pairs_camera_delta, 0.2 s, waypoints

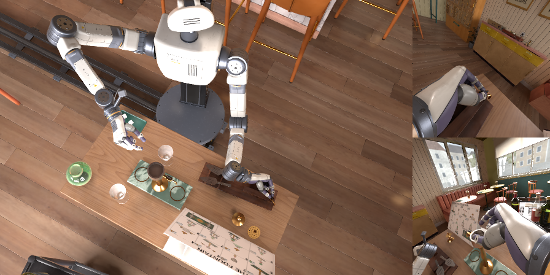R -252 24 1389, 74 51 44, -14 75 -65, 14, tips 15 26 124, 15 68 125, 7 44 74, -10 40 66, -21 39 59. L 294 262 1636, 46 86 23, -83 51 -23, 0, tips 15 -40 124, 16 -54 125, 6 -44 70, -10 -40 62, -21 -39 56. Base. Camera 2407, 5 -36 -93

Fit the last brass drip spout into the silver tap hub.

R: position x=+0 y=+0 z=+0 grip=+1 thumb thumb_x=+0 thumb_y=+0 thumb_z=+0 index index_x=+0 index_y=+0 index_z=+0 middle middle_x=+0 middle_y=+0 middle_z=+0 ring ring_x=+0 ring_y=+0 ring_z=+0 little little_x=-1 little_y=+0 little_z=+0 | L: position x=+1 y=-4 z=-11 thumb thumb_x=+0 thumb_y=-10 thumb_z=-4 index index_x=+2 index_y=+11 index_z=-4 middle middle_x=+0 middle_y=+0 middle_z=-3 ring ring_x=+0 ring_y=+0 ring_z=-3 little little_x=+1 little_y=+0 little_z=-1
